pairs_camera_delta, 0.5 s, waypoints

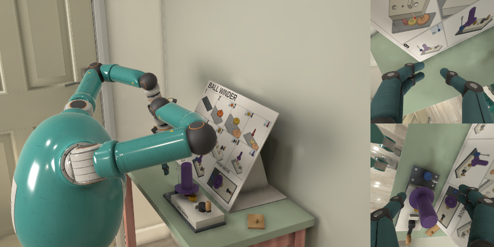R -31 136 1621, 22 81 54, 61 -55 57, 105, tips 0 -62 146, 12 60 147, -12 61 147. L -77 27 1899, 31 84 44, -9 49 -87, 31, tips 0 25 146, 12 -23 147, -12 -23 147. Base. Camera 1722, -3 -94 -33

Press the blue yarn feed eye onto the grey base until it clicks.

R: position x=+15 y=+24 z=-2 rotation rx=+0.1 ry=+2.8 rz=+1.0 grip=+21 thumb thumb_x=+0 thumb_y=-15 thumb_z=-1 index index_x=+0 index_y=+13 index_z=+0 middle middle_x=+0 middle_y=+12 middle_z=+0 | L: position x=+0 y=+0 z=+0 grip=-1 thumb thumb_x=+0 thumb_y=-1 thumb_z=+0 index index_x=+0 index_y=+0 index_z=+0 middle middle_x=+0 middle_y=-1 middle_z=+0 | base forward=+0 left=+0 turn_left=+0.0
